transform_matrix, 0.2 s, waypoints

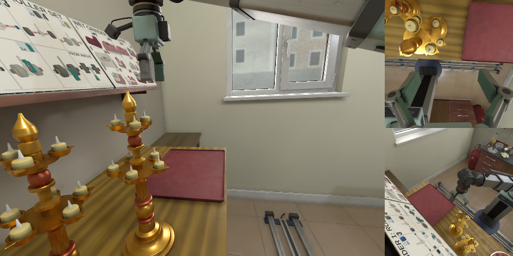R 647 -301 414, 0 0 -100, 9 -100 0, 96. Camera 474 121 403, 19 -95 -25, -98 -18 -6
matrix: 0.996 0.092 0.003 0.647 0.092 -0.996 0.003 -0.301 0.003 -0.003 -1.000 0.414; gripper: 0.096

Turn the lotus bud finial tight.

matrix: 0.996 0.092 -0.006 0.623 0.092 -0.996 0.003 -0.366 -0.006 -0.004 -1.000 0.412
